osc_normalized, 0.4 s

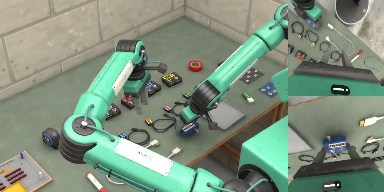R 575 -59 43, 42 1 -91, -4 100 -1, 69. L 579 139 226, -14 -10 -99, -52 85 -2, 38. Camera -372 839 1209, 63 -47 -62, -61 -79 -2

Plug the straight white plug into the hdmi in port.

[-0.011, 0.006, -0.003, -0.003, 0.002, 0.299, -0.08, -0.101, -0.085, -0.158, -0.078, 0.115, 0.413, 0.30]
